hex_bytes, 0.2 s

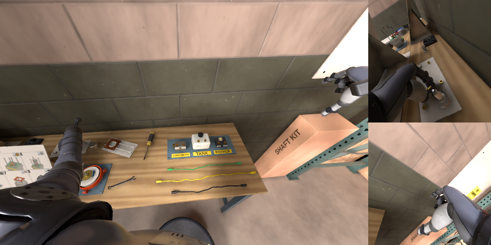R 422 210 308, 14 87 48, 24 -49 83, 62, tips 15 -6 124, 15 99 125, 6 44 74, -10 40 66, -22 39 59. L -706 683 438, -11 97 19, 98 8 18, 3, tips 16 -36 124, 23 -51 123, 6 -59 125, -10 -40 61, -21 -40 55. Base. Camera 1557, 0 72 69, 100 0 0

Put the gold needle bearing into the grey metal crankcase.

8008008008008008005B58008008008008008008008008008008008008008008008038007ED800800800FFF7FF80C8048008008008008008008018007E17F67F97F1800800800
